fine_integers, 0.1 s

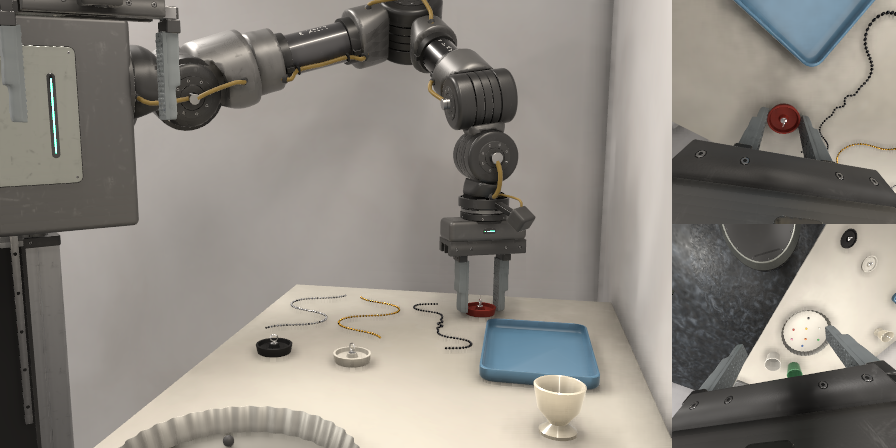R 453 61 298, 0 0 -100, 0 100 0, 110. L 332 602 19, 0 0 -100, -34 -94 0, 44. Camera 1077 -75 298, -85 50 -17, 51 86 -1
45317,6084,29782,-1,-31413,13,11000,33186,60180,1851,30919,-5443,-19,4362

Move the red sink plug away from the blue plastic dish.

45318,6080,29782,0,-31414,7,11000,33197,60207,3219,30925,-5439,-11,4001
